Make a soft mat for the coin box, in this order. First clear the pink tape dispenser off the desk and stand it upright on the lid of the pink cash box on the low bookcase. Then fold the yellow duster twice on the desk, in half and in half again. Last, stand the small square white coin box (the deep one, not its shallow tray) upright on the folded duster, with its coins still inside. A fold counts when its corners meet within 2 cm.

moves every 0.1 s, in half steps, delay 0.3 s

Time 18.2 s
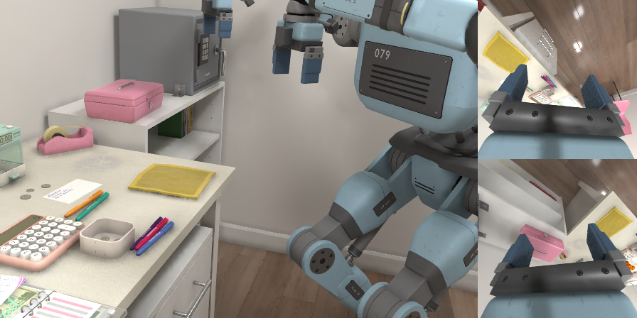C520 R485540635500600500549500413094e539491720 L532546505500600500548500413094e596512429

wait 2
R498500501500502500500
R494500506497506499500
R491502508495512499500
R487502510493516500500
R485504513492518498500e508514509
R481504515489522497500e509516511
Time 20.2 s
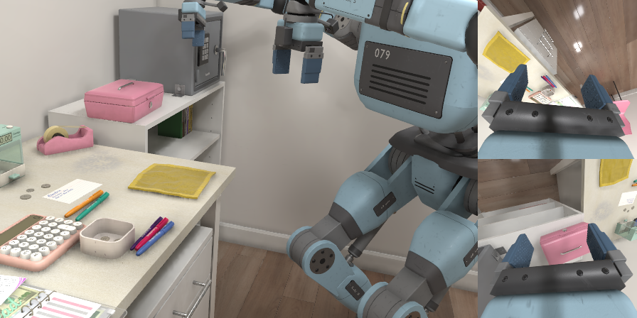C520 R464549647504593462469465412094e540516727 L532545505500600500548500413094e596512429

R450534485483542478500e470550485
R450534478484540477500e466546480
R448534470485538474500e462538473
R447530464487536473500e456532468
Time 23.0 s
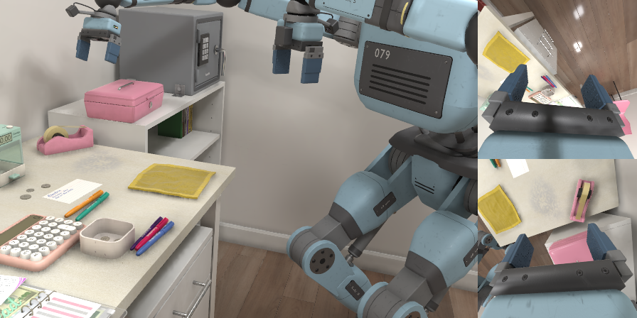C520 R402557593487594467412504547094e491506664 L532546505500600500548500413094e596512429

R496494500503504501500e503488494
R498496501501502502500e503494501
hold
hold
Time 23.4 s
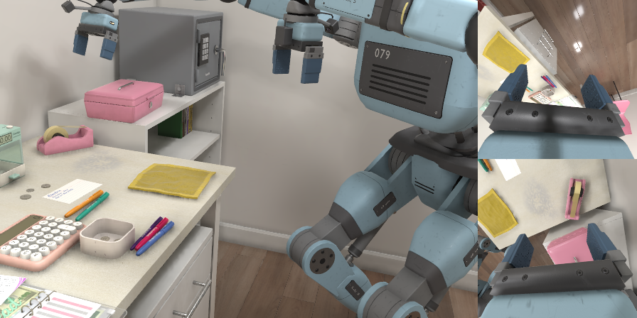C520 R401555593484595472414500551094e491503661 L532546505500600500548500413094e596512429

hold
R492504498500504500500
R479510496498512501500
R458518492498522501500
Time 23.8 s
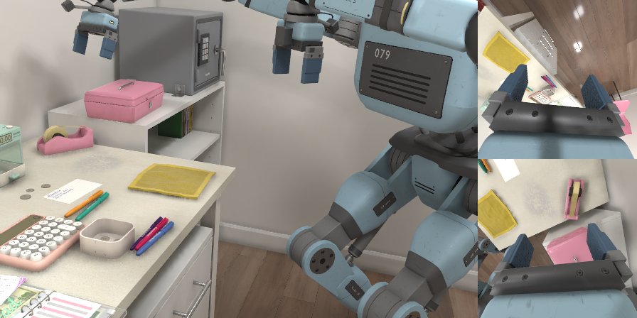C520 R400555594483595472414500551094e492503662 L532546505500600500548500413094e596512429

R439526491497530502500
R427542489497536502500
R425558490498538504500
R442570492498530504500
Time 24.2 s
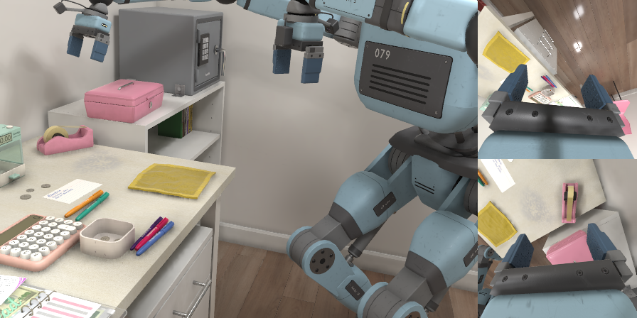C520 R392558592478594473423500564094e489506653 L532546505500600500548500413094e596512429

R465572495498520504500
R483556498
R496534500
R500514500
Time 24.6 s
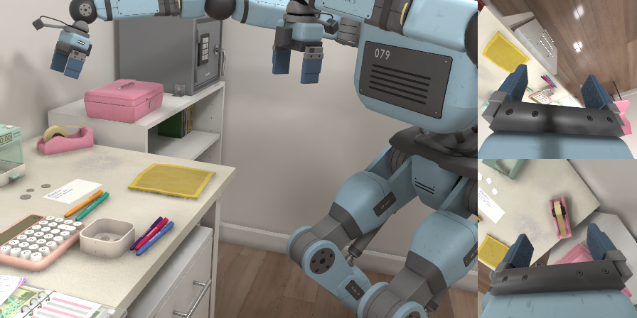C520 R380573591471593477439501579094e486519638 L532546505500600500548500413094e596512429

R500504500
hold
hold
hold
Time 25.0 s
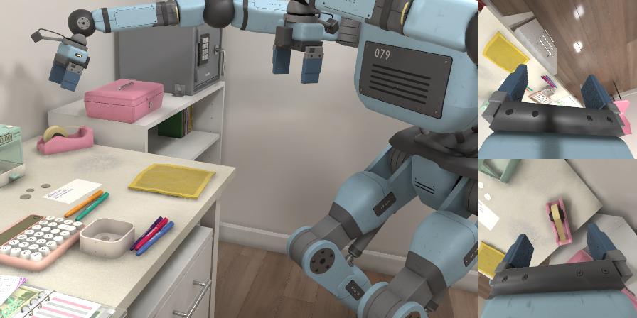C520 R379577590470593477440500580094e486522636 L532546505500600500549500413094e596512429

R500508500e500502496 L500508500e500508500
R500524500e500516496 L500524500e500522500
R500538500e499534498 L500538500e500536500
R500550500e500546500 L500548500e500546500
R500554500e500550500 L500554500e500550500
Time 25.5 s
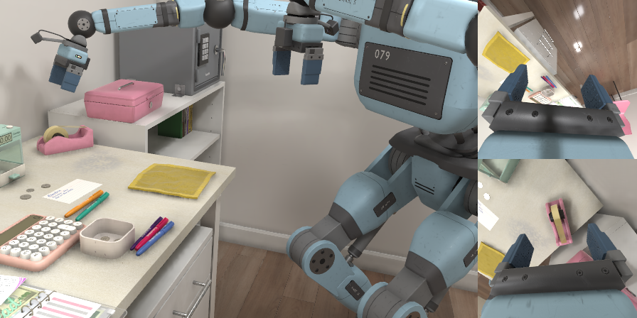C520 R379580590470593477440500580094e486523636 L532548505500600500548500413094e596515429

R500548500e500548500 L500550500e500548500
R500544500e500546500 L500546500e500546500
R500542500e500544500 L500542500e500544500
R500542500e500544500 L500542500e500544500
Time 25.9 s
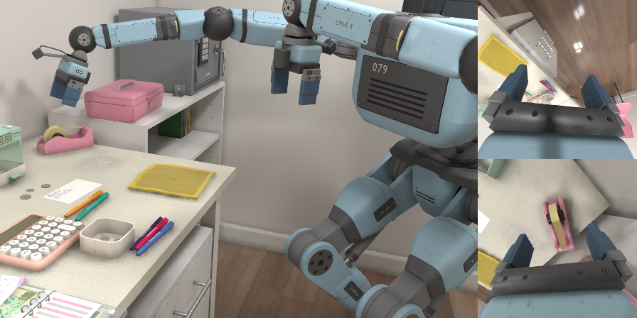C520 R379591590470593477440500580094e486534636 L532559505500600500548500413094e596525429

R500536500e500540500 L500536500e500540500
R500524500e500530500 L500524500e500530500
R500508500
hold
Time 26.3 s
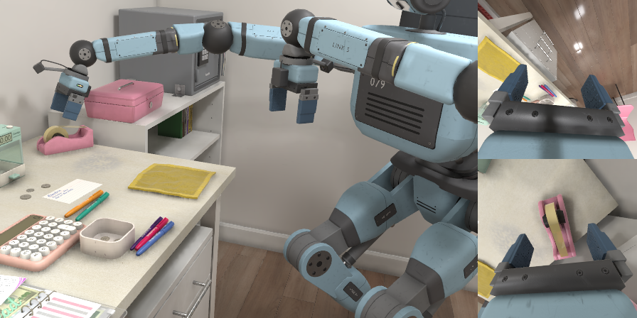C520 R379600590470593477440500580094e486543636 L532568505500600500548500413094e596535429

hold
hold
hold
R503510501
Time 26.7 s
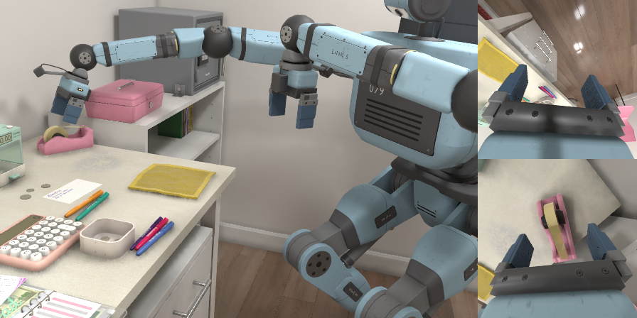C520 R379601590470593477440500580094e486545636 L532569505500600500548500413094e596536429

R505522501
R506542503
R505556501
R504556500
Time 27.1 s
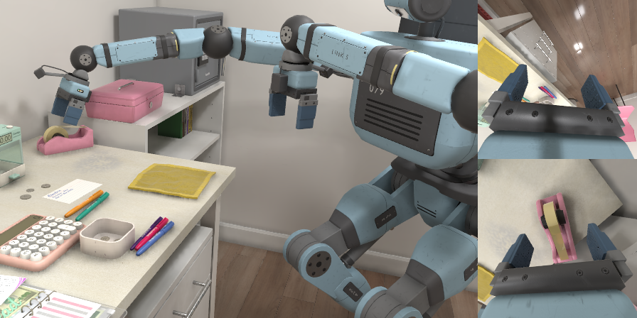C520 R380603590470593477440500580094e486545637 L532569505500600500548500413094e596536429

R503548501
R500536500
R500526500
R500512500
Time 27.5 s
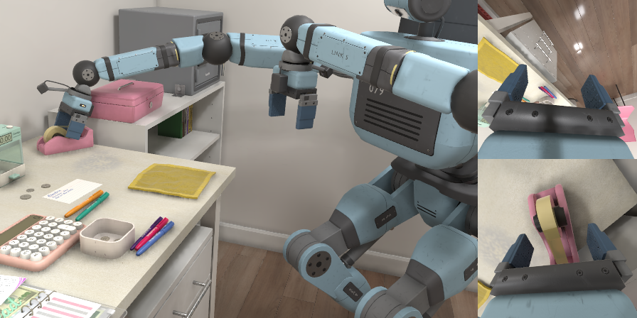C520 R381615591470593477440500580094e485551637 L532569505500600500548500413094e596536429

R500504500
hold
R500500500500500500460
R500500500500500500460
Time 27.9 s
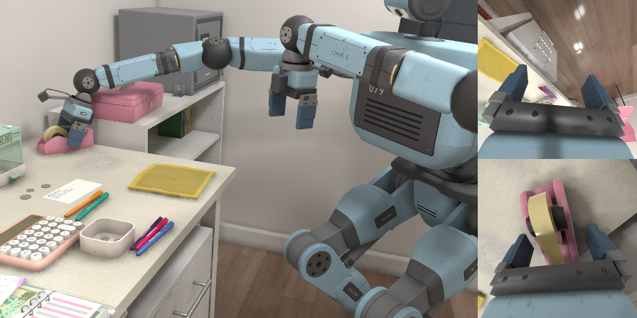C520 R381618591470593477440500580094e485554636 L532569505500600500548500413094e596536429

R500500500500500500460
R500500500500500500460
R500500500500500500460
R499500503500502500490
R499500503500500500490
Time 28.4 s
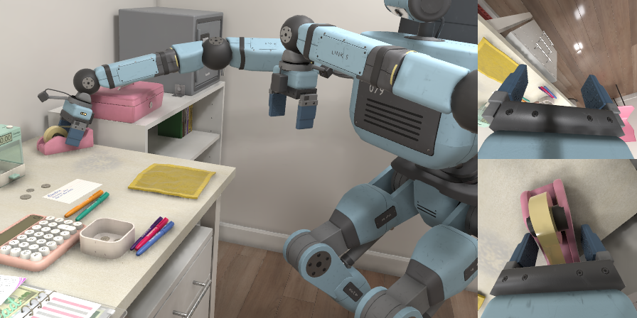C520 R381618591470593477439500580061e485554636 L532569505500600500548500413094e596536429

R501500502500500500490
hold
hold
hold
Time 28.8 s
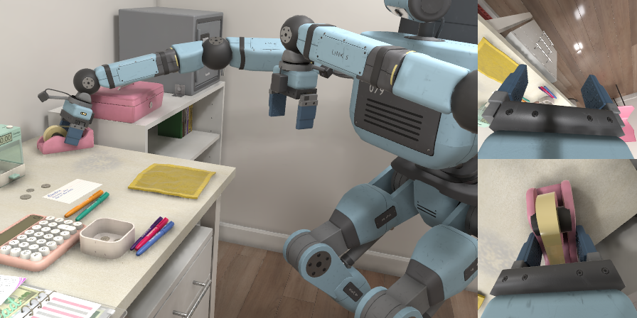C520 R381618591470593477439500580058e485553637 L532569505500600500548500413094e596536429

hold
R500488500
R500474500
R499446498500498500500e500464507 Le502500499
R502422496500494500500e503452510
R508398493499490503500e503444517 Le500500500
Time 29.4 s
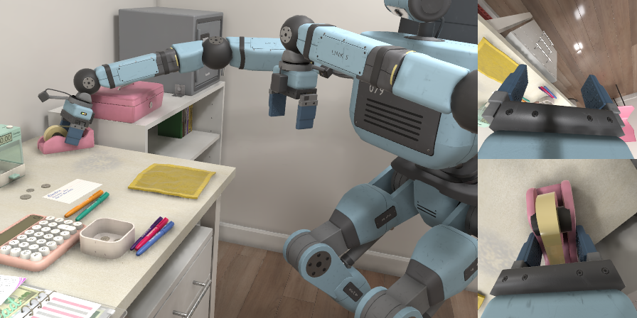C520 R381617591471593477440500580058e485552637 L532570505500600500548500413094e596536429

R511394491498486501500e502448520
R512394493500482500500e505450513
R514392492500478500500e506450510
R524396502498476501500e508452530
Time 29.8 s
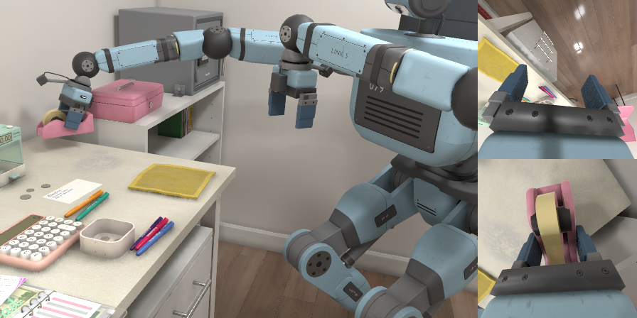C520 R382600590472593476435500576058e486542640 L532570505500600500548500413094e596536429

R533404518498476501500e514448552
R545424543500474500500e522454582
R558446561500474500500e527464604
R563470574498476501500e532476616
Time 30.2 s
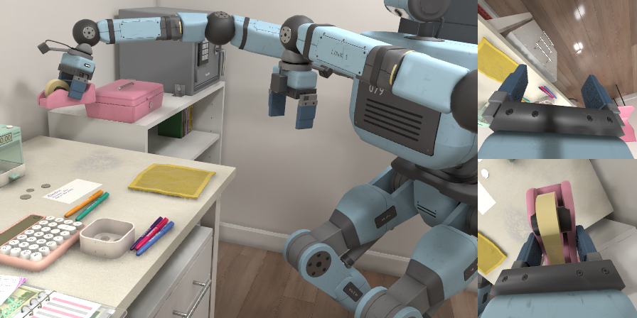C520 R386579589476593471423500564058e488531647 L532570505500600500548500413094e596536429

R565486581500478500500e538490614
R566496582500480500500e539500609
R566498582500480500500e542508602
R566496582499480498500e546514596
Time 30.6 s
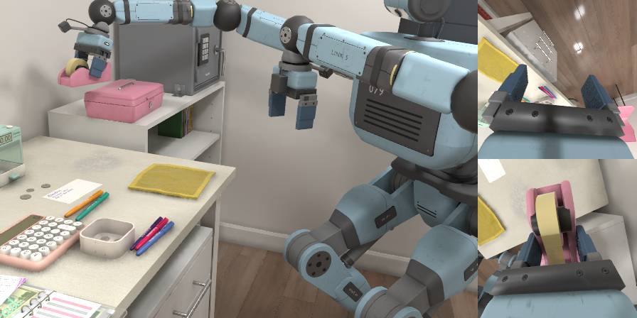C520 R398569603481593467413500549058e495525670 L532569505500600500549500413094e596536429

R566496582499480498500e550518591
R565498581500480500500e550520584
R560502576500480500500e551526577
R548516560500484500500e541528560
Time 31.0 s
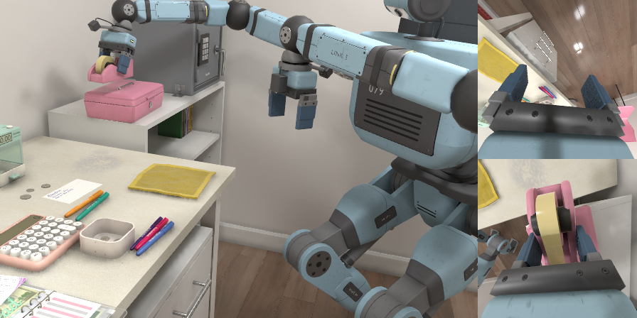C520 R412569621487593465406500535058e505528692 L532569505500600500548500413094e596536429

R533532541500490500500e527528540
R517534522e515518522
R507524508
R503510501
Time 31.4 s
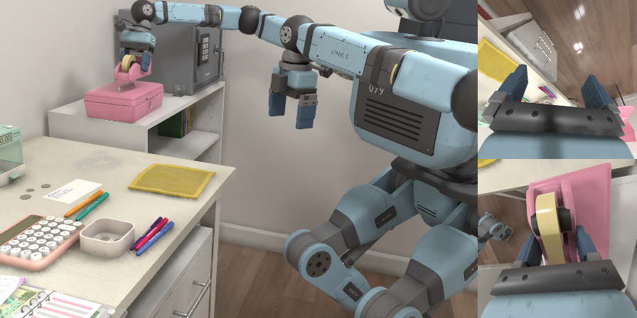C520 R423572635491593464403500522058e513533705 L532569505500600500548500413094e596536429

hold
hold
hold
hold
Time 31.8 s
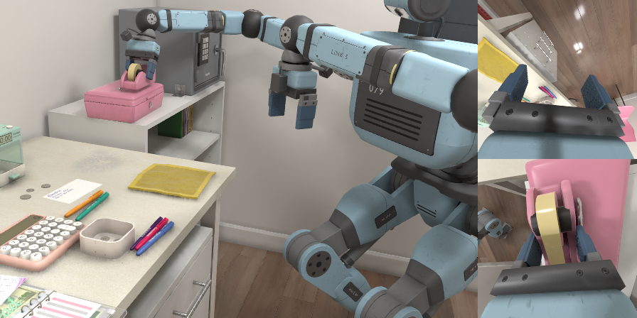C520 R425577637492593464402500521058e514535706 L532569505500600500548500413094e596536429

hold
hold
R502494499
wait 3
R500498500
R500502500
R502504499
R503506501
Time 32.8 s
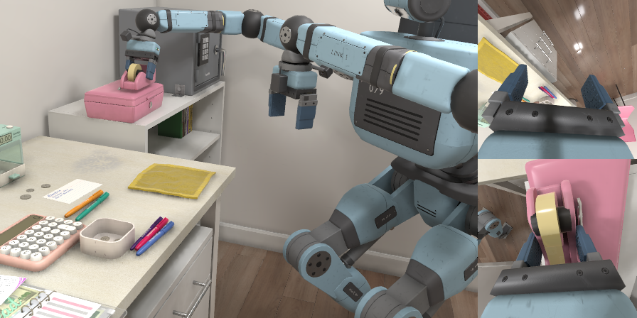C520 R425577637492593464402500521058e514535706 L532569505500600500548500413094e596536429

R501506502
R501506502
R500508500
R502510499
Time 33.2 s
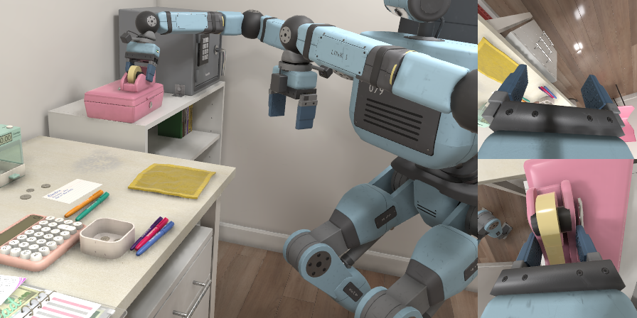C520 R425579637492593464402500521058e514535706 L532569505500600500548500413094e596536429

R500496500
hold
hold
hold
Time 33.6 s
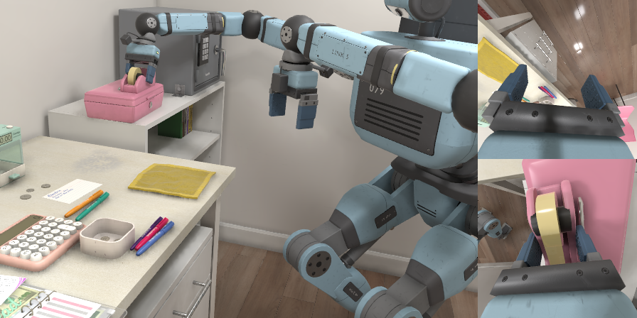C520 R425580637492593464402500521058e514536706 L532569505500600500548500413094e596536429

hold
hold
R502498499500498500524
hold
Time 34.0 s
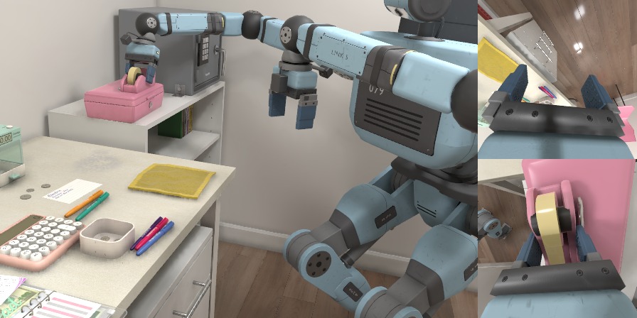C520 R425580637492593464402500521058e514536706 L532569505500600500548500413094e596536429

R502498499500500500500
hold
R498496501
R500486500
R500466500
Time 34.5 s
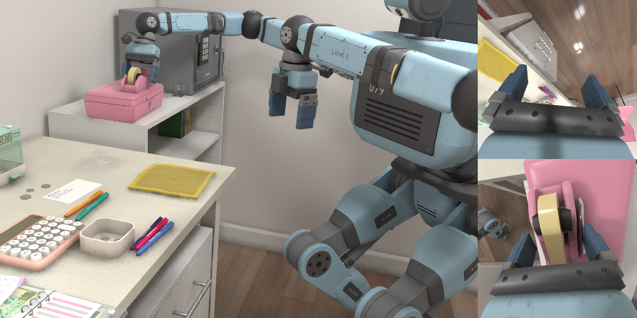C520 R425580637492593463402500521082e514536706 L532569505500600500548500413094e596536429

R500440500
R503422494500494500500
R508416477503482501500e488470479
R513436458504466500500e481464467
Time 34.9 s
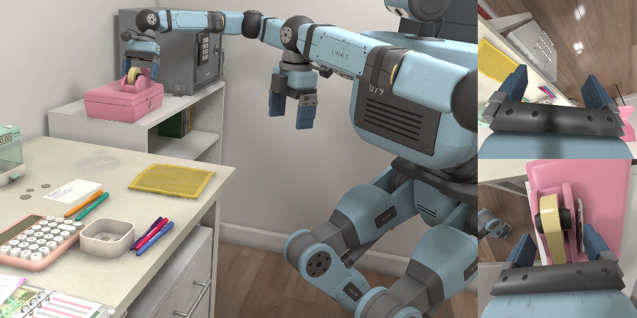C520 R425574637492593463402500521082e514534706 L532569505500600500548500413094e596536429

R516468440505450501500
R518494430506442503500
R521506428508442502500
R521508428506440503500
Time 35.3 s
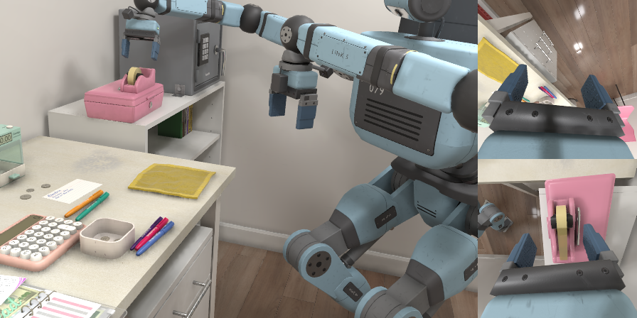C520 R427559631499593465400499502082e510528700 L532569505500600500548500413094e596536429

R520506426505440504500e470482448
R519506429505440504500e471482445
R519508429506440506500e474488446
R519512432504442507500e475492448
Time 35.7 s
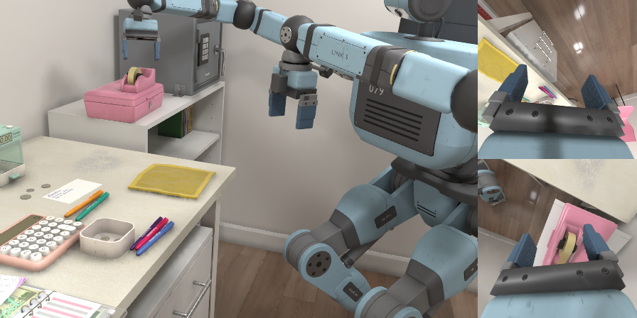C520 R431560615511595472410498457082e503525689 L532569505500600500548500413094e596536429

R517514433504442507500e477494448
R516518435504440507500e479498447
R516522435502440508500e480500449
R514526436500442507495e481502451
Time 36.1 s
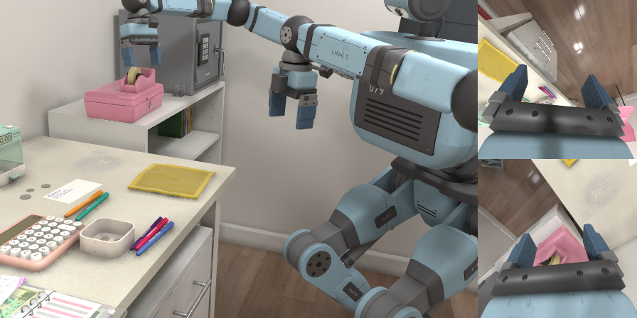C520 R436562599517597482438496422082e498523677 L532569505500600500549500413094e596536429

R514528439500442507500e482506453
R515532441500440507488e482510453
R515538441498440508500e484512456
R511540443498442508492e487512457
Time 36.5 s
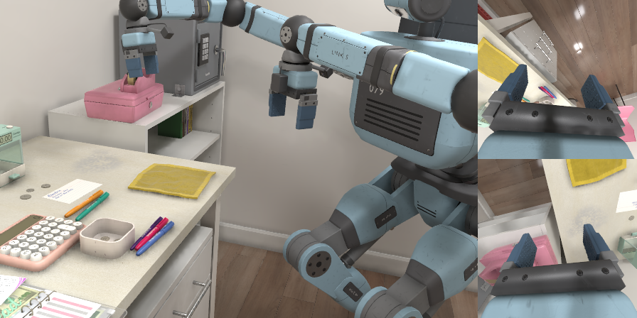C520 R439567585518598491479495402082e494523665 L532569505500600500548500413094e596536429

R512542445497442506500e487514457
R513548446497440506493e488516459
R511550447495440507500
R510554448494440506493
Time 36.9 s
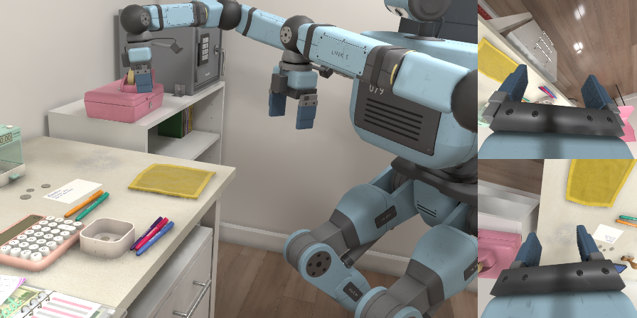C520 R442575572514599498525494403062e490526655 L532569505500600500548500413094e596536429

R510554448493440504500
R512556449493442504492e491524459
R512556449493442504500
R512562449493442504492
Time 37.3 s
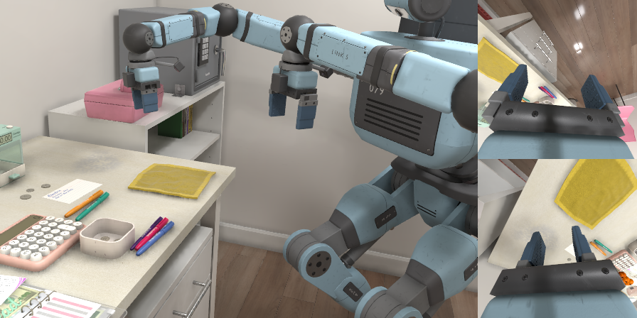C520 R445587561511599500565493425048e488532647 L532569505500600500548500413094e596536429

R510576453492444502500
R508584461494454501500e494542462
R506582474497472502500
R505568485498486501500
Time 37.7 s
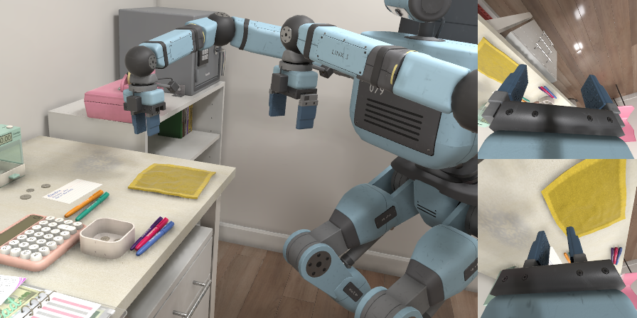C520 R447600549508600499592492461032e486540638 L532569505500600500548500413094e596536429

R502548496498494501500
R500526500
R500510500500500500500
hold
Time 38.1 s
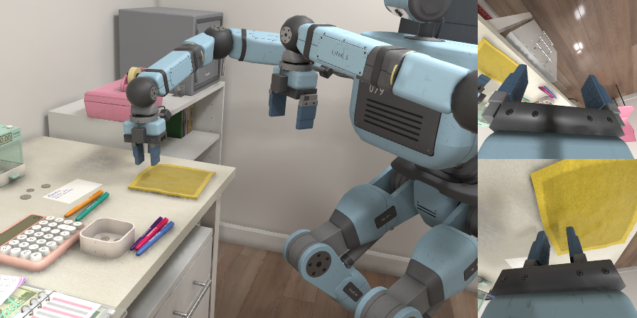C520 R448617544508600498598491480032e486547633 L532569505500600500548500413094e596536429

hold
hold
hold
hold
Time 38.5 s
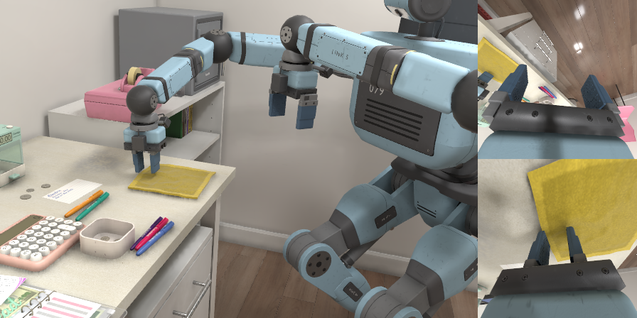C520 R448619544508600498598492480032e485548633 L532569505500600500549500413094e596536429

R499500503
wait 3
R499502498
R496504500
R493508500500502500500
R494510501
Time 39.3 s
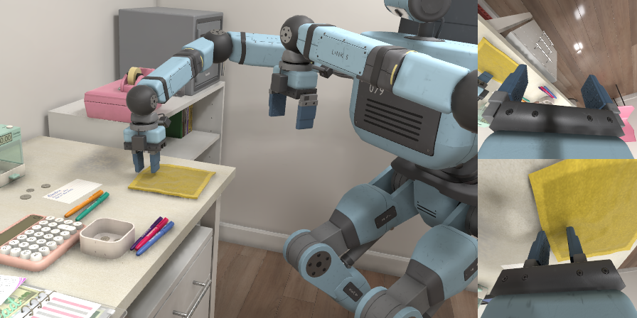C520 R448619545508600498598492480032e485548633 L532569505500600500548500413094e596536429

R496510500
R498510501
R500512500
R500512500
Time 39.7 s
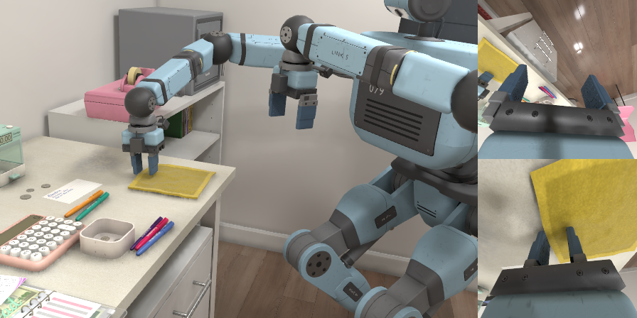C520 R447621545508600498597492479032e485549633 L532569505500600500548500413094e596536429

R500510500
R500512500
R500516500e498502497
R500502500
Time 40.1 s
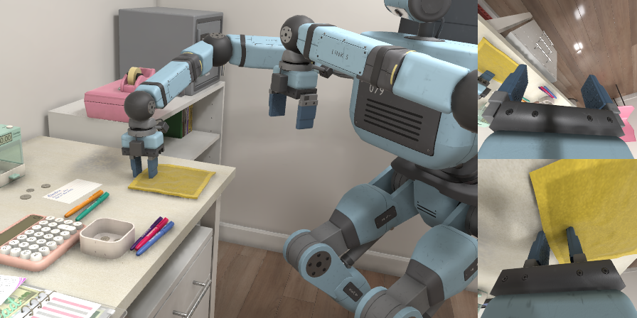C520 R447623545508600498597492479032e485550632 L532569505500600500548500413094e596536429

hold
hold
hold
hold
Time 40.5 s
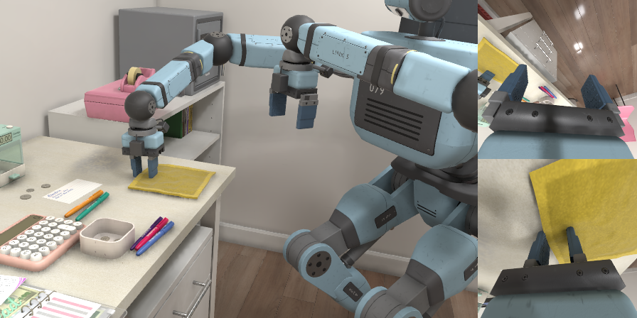C520 R447623544508600498597492479032e485550632 L532570505500600500548500413094e596536429

hold
R501504502500500500494
R501506502
R500506500502500499494
R500506500
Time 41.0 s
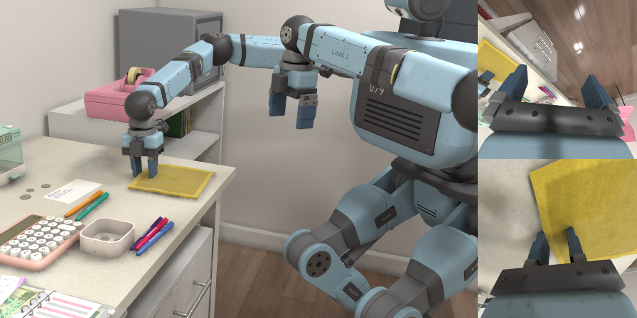C520 R447623545508600498597492479028e485550632 L532569505500600500548500413094e596536429

R500506500499500498494
hold
R501506502
R501506502502500499494
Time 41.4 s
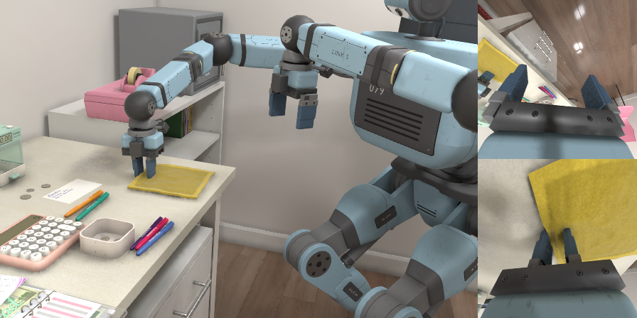C520 R447623545508600498597492479016e485550632 L532569505500600500548500413094e596536429

hold
R500506500500500500497
hold
R500506500500500500497
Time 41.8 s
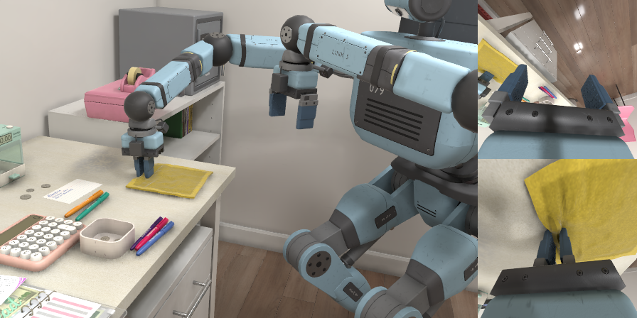C520 R447623545508600498597491479011e485550632 L532569505500600500548500413094e596536429

hold
hold
hold
R504494500501500502500
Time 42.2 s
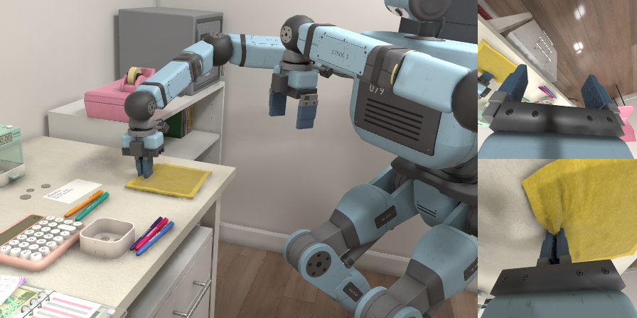C520 R447623545508600498597492479004e485550632 L532569505500600500548500413094e596536429

R511482499501500506500
R519460496502498512500
R531444494505498518500
R545444490506500522500
R556452489506500527500
